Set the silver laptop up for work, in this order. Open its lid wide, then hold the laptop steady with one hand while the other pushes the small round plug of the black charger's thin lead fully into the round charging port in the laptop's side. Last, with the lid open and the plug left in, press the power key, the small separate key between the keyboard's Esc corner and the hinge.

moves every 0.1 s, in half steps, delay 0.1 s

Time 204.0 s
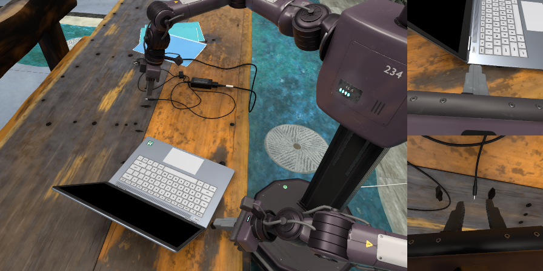C547 R450674465475597496515500401036e533590494 L510675332431564534544500590000e627622277

R497540494
R498534496500500500490
R500530498
R502524496
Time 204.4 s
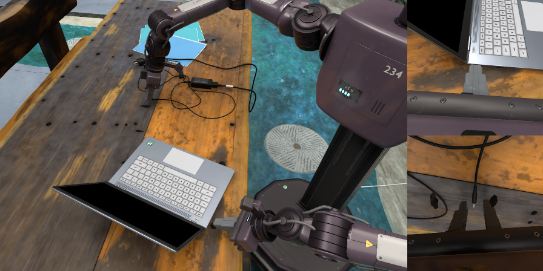C547 R450681465475597496515500401023e531591493 L510675332431564534544500590000e627622277

R502514496
hold
hold
R500502496500500500477
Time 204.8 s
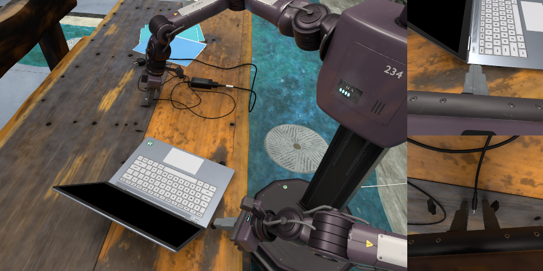C547 R450683465475597496515500401023e531591493 L510675332431564534544500590000e627622277

hold
hold
hold
hold
hold
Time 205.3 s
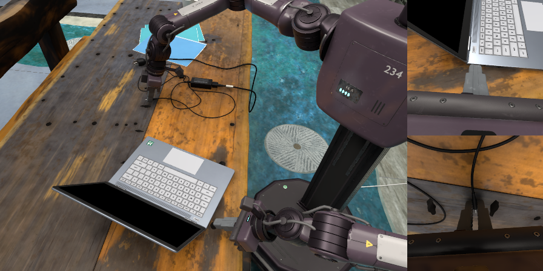C547 R450683464475597496515500401008e531591493 L510675332431564534544500590000e627622277

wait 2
R505488491502486500500
R512474484506470497500
R520478478507454495500
R527494473507444493500
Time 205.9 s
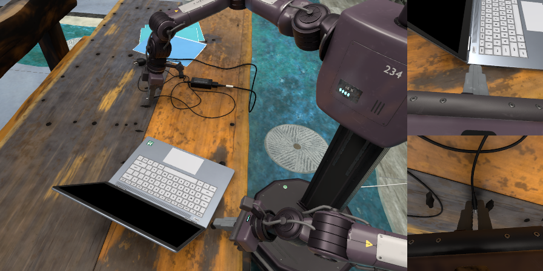C547 R452679462477597494535503406008e532591494 L510675332431564534544500590000e627622277

R527502473507440493500
R527504473505438493500
R529502471505438493500
R527500471504438496500
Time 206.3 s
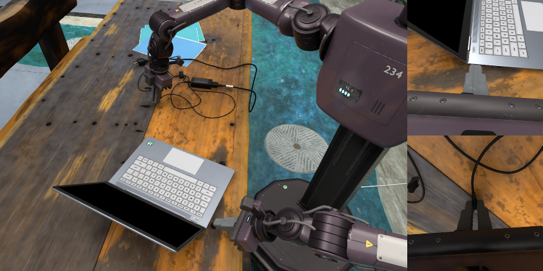C547 R459679457485598490574504433008e531591494 L510675332431564534544500590000e627622277

R527502471502438498500
R527502471502438498500
R529500471500438498500
R527502471500440498500
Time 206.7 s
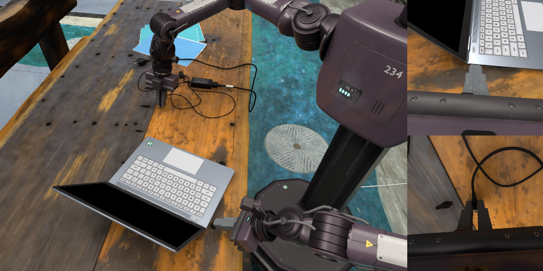C547 R465679450494599485598503480008e531591493 L510675332431564534544500590000e627622277

R527502471498440498500
R527502471496438498500
R527500471494438501500
R527500471494438503500
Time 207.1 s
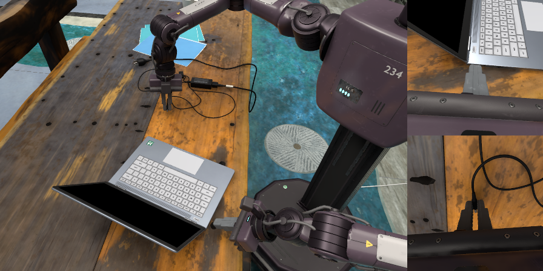C547 R471679445501598481598503521008e530591493 L510675332431564534544500590000e627622277

R529500473492438503500
R529502473492438503500
R527502473490438503500
R527500471488440503500
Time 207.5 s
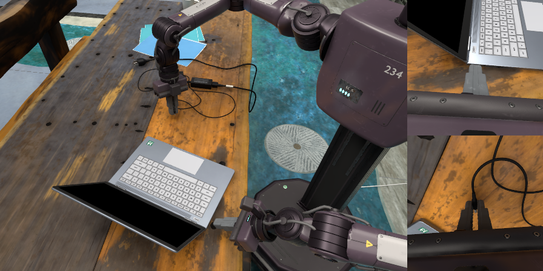C547 R478678439509597476573509568008e530592492 L510675332431564534544500590000e627622277

R527500469488440503500
R525506473489442505500
R518518480490460503500
R509528489496482500521
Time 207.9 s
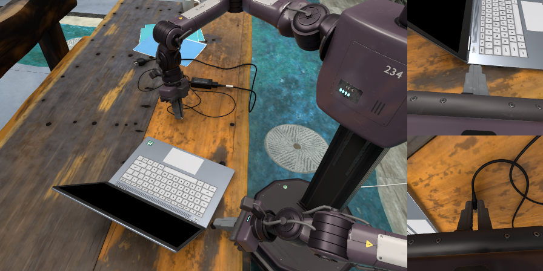C547 R482680434515595474546517587008e529593491 L510675332431564534544500590000e627622277

R503520494498494500500
hold
R500502498
hold
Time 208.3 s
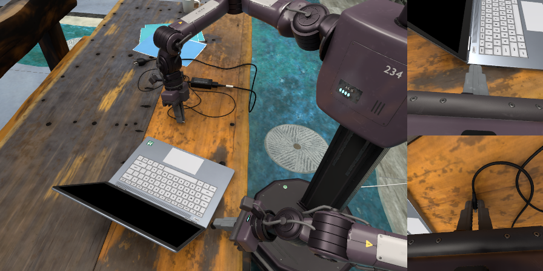C547 R482682434515595473544518588028e528593491 L510675332431564534544500590000e627622277

R500504500502500500500
R502506502
hold
hold
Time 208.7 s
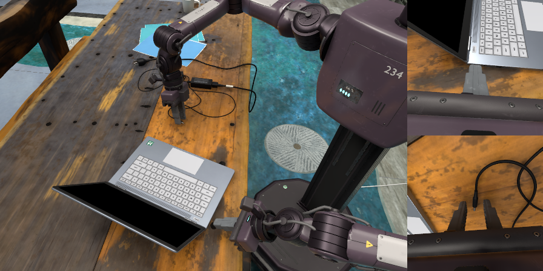C547 R482682434515595473543518588028e528593491 L510675332431564534544500590000e627622277

R498488502509502511500
R496472502517504524505
R492472499522508538500
R490484499528508547507
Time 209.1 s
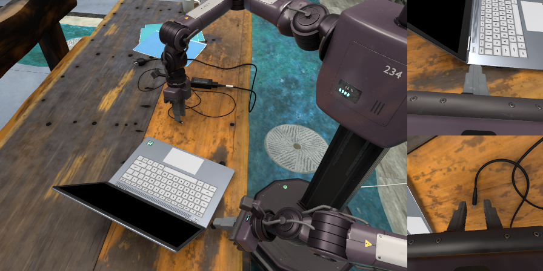C547 R481677435498599483543516589029e532589494 L510675332431564534544500590000e627622277

R488488501530508551500
R488488499526508549500 L498504496
R492492499516506530500
hold
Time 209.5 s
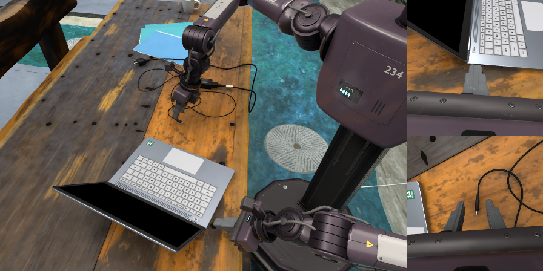C547 R479674436466594501543515589036e534588495 L510675332431564534544500590000e627622277

R500502496502500502500
hold
hold
hold
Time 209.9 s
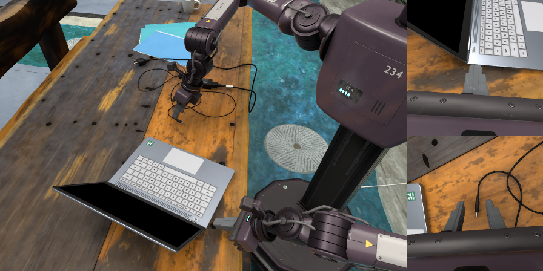C547 R479674436465594502543514589036e533588495 L510675332431564534544500590000e627622277

R498518496506516497492
R498534496510528497483
R497540494508522499500
R500534496506512499500
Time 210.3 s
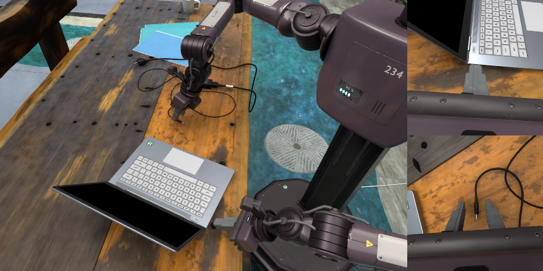C547 R479680435467594511555510583019e527595490 L510675332431564534544500590000e627622277

R502520496
hold
hold
hold
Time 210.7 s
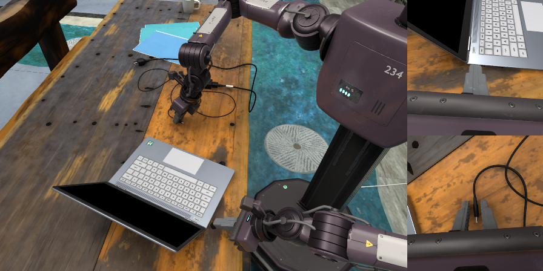C547 R479682435467593513557509582019e526596489 L510675332431564534544500590000e627622277

R502504496500500500482
hold
hold
hold
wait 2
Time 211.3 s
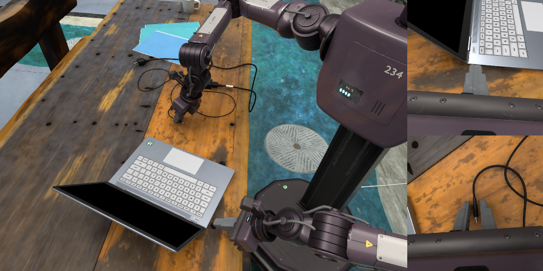C547 R479682436467593513557509582008e526596489 L510675332431564534544500590000e627622277

hold
hold
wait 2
R484486484496498502500
R464470470493496509500
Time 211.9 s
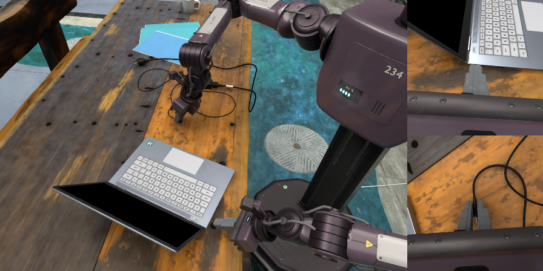C547 R478681435466593511556510582008e526596489 L510675332431564534544500590000e627622277

R440468454490492515500
R422476438486488520500
R412480432487488524500
R411480430487490524500
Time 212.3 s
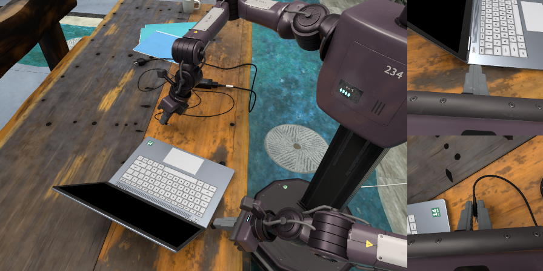C547 R462675423453588500547525584008e524599486 L510675332431564534544500590000e627622277

R417482427488490519500
R419486427492490515500 L500506498
R423492424497494508500e469524455 L493518505
R428498420500496502500 L485530512
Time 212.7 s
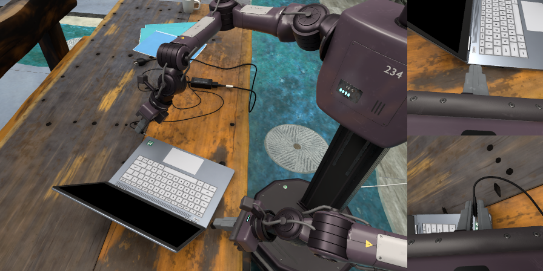C547 R445672408445583492539535585008e517605477 L510676332431564534544500590000e626622278

R434506417506498495500 L483528512
R442512416511500489500 L485518508
R450512419514500484500 L488510503
R457514424514500482500 L492506501
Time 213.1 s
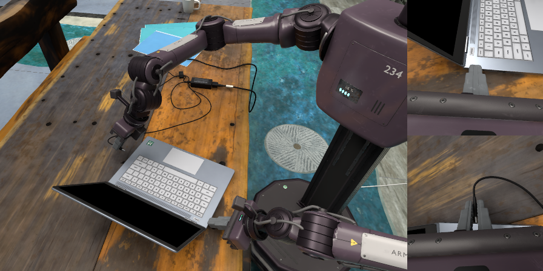C547 R431673390451587497540526588008e506611452 L506680335431564534544500590000e623624280

R466514435512502483500
R476512448511502487500 L496502500
R479512456511500489500
R479514460509500489500
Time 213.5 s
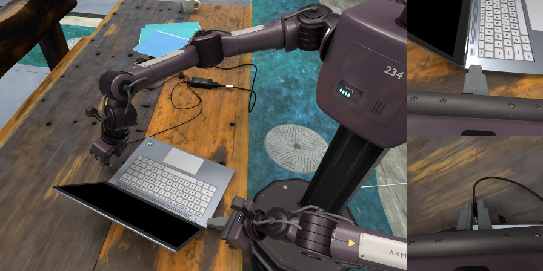C547 R425675379462592505543513589007e504608425 L506680335431564534544500590000e623624280

R488524469505502493500
R498534480504502498500
R499534492
R500526496
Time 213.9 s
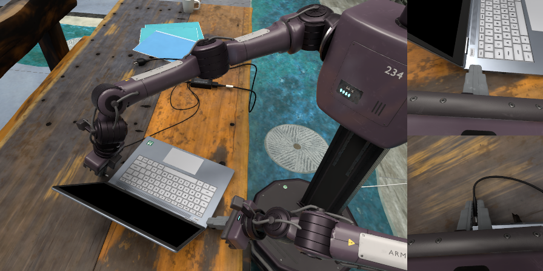C547 R424682374465593508544509589007e506606413 L506680335431564534544500590000e622624280

R500516496
hold
hold
R499502494496500500500
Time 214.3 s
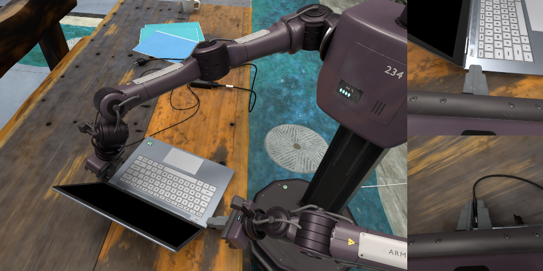C547 R425682374465593507544510589007e507607413 L506680335431564534544500590000e622624280

R501498492490500503500
R501498494
hold
hold
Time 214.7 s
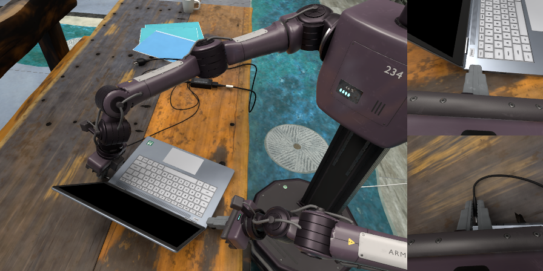C547 R425682374463593504544514589007e505609418 L506680335431564534544500590000e622624280

R502502496
hold
hold
hold
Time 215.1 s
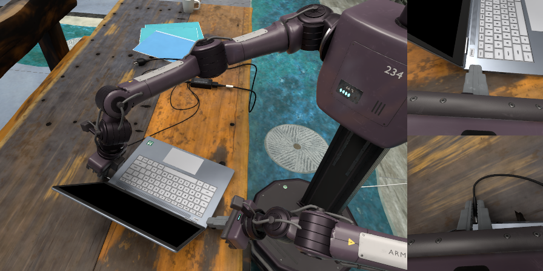C547 R425681374463593504544514589007e505609418 L506680335431564534544500590000e622624280

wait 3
R498504496
hold
R498504498
hold
hold
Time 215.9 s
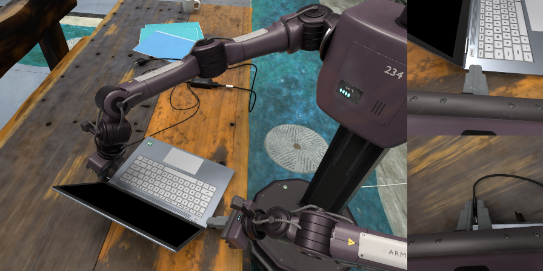C547 R425682374463593504544514589007e505609418 L506680335431564534544500590000e622624280

hold
R500504496
R502504496
R504504496
R504504496
R503502494
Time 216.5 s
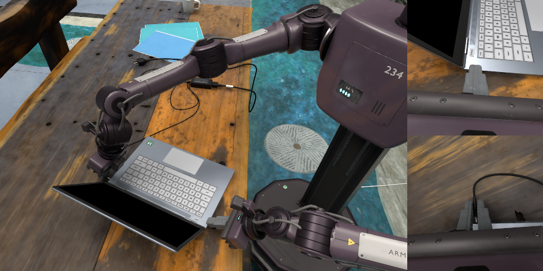C547 R426682373463593504544514589007e505609419 L506680335431564534544500590000e622624280

hold
R503504494
R505504493
hold
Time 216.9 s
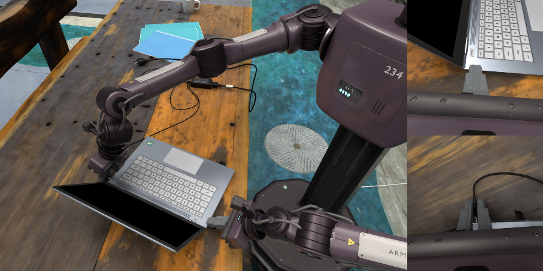C547 R426682373463593504544514589007e505609420 L506680335431564534544500590000e622624280

R505504493500498498500
hold
hold
R501504494
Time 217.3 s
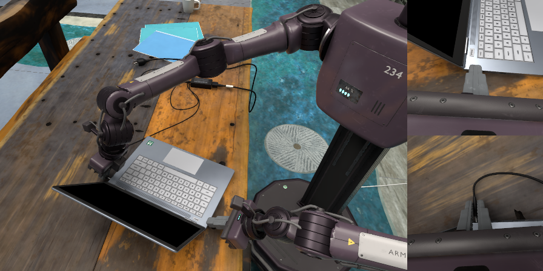C547 R426682373463593504544514589007e505609420 L506680335431564534544500590000e623624280

R500504496
R499504494
hold
hold
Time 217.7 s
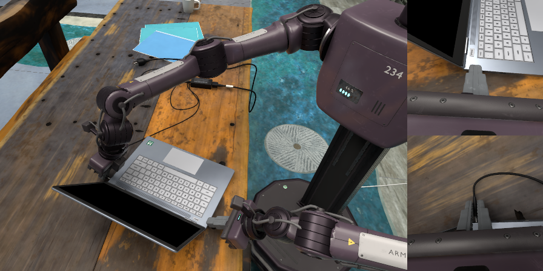C547 R426682373463593504544514589007e505609419 L506680335431564534544500590000e622624280

R502502498
hold
R502500496
R501504494
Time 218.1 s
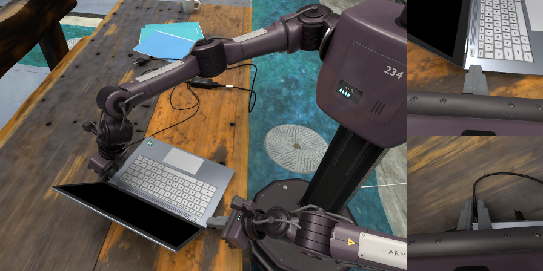C547 R426682373463593504544514589007e505609420 L506680335431564534544500590000e622624280

R499506494
R500506496
R500504496
R502504496
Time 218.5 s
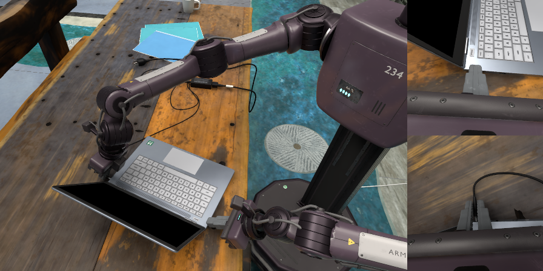C547 R427682373463593504544514589007e505609419 L506680335431564534544500590000e622624280

R503504494
hold
hold
hold
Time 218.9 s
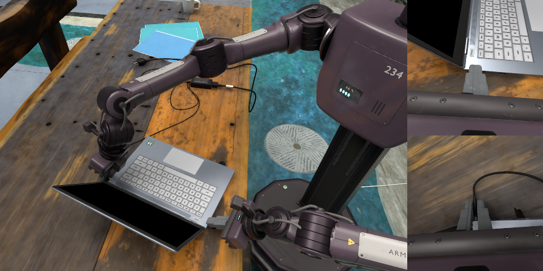C547 R427682373463593504544514589007e505609420 L506680335431564534544500590000e622624280

R505504493
R509504491
R511504491
R513504488
R515504488
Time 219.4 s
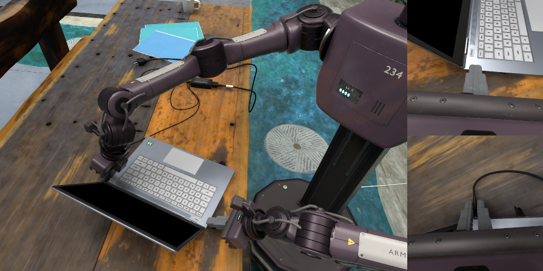C547 R428681373462593504544514588007e505610421 L506680335431564534544500590000e622624280

R513504488
hold
R507504491
R503504494
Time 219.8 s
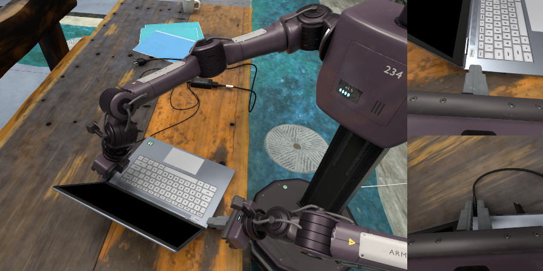C547 R429681372462593504544514589007e505610421 L506680335431564534544500590000e623624280

R500504496
hold
hold
R499504494500500500521
hold
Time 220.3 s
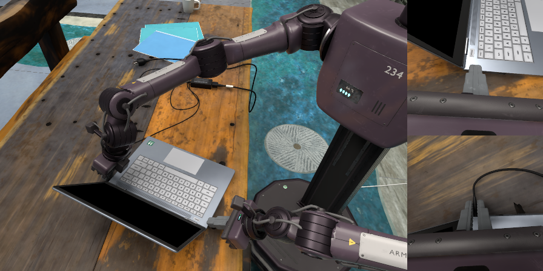C547 R429682372463593504544514589007e505610421 L506680335431564534544500590000e623624280

hold
hold
hold
hold
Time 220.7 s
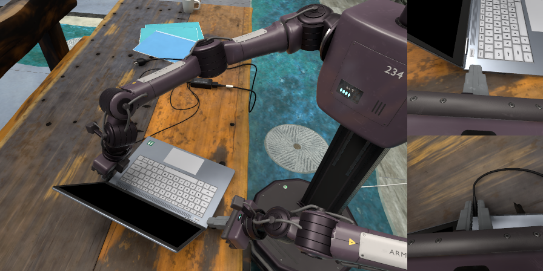C547 R429682372463593504544514589023e505610421 L506680335431564534544500590000e622624280

hold
hold
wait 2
R498476504 L518504500500500500540
R501452512500498500504 L535500506500500500540
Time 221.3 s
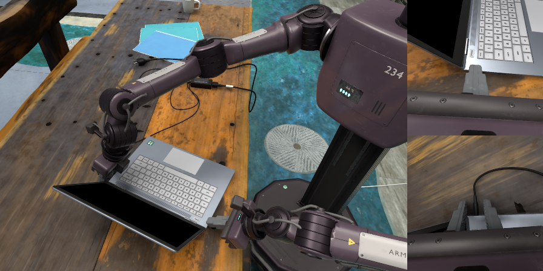C547 R429680372463593504544514589028e505609422 L507680335431564534544500590000e624624279

R510446535503490506500 L539498526500500500540
R521458562505480509509 L533500545500500500540
R526472584506476513500 L530504553500500500540
R526480590506472515508 L528506555502500500540
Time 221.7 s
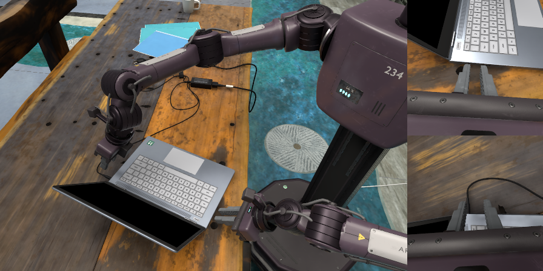C547 R432670382457590501534514593037e504609443 L514679343431564534544501590031e627626279

R529484591508470517500 L528504551502500500540
R531484591510472517505 L526504547500500500540
R533482591512474517500 L513506541500502500540
R530482589512472519504 L499508530500502500529
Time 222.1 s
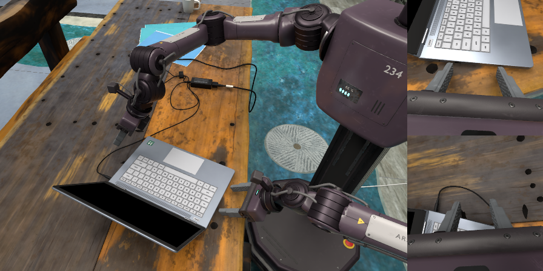C547 R439665404446584497512511599048e513605471 L520680354431564534544500590088e627628281

R530482587512474519500 L496506517
R527484581512476517503
R521486562510482513500
R515492541507488509500
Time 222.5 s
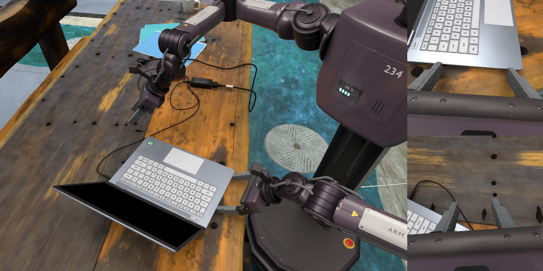C547 R445661423435576493492502600055e528593490 L519680358431564534545500589110e625629281

R506498517
hold
hold
R500502496500500500500 L500504498
